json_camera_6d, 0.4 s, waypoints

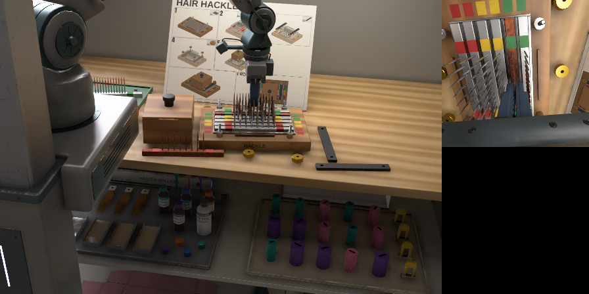R 86 -121 1504, -2 87 49, 0 -49 87, 2. Base. Camera 716, 2 -87 -49
{"arm": {"position": [0.086, -0.121, 1.504], "rotation": [-1.000, -0.017, -0.009, 0.000, -0.492, 0.871], "gripper": 0.002}, "base": [0.000, 0.000, 0.000]}

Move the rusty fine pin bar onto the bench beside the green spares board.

{"arm": {"position": [0.087, -0.172, 1.475], "rotation": [-1.000, -0.017, -0.008, 0.001, -0.493, 0.870], "gripper": 0.000}, "base": [0.000, 0.000, 0.000]}
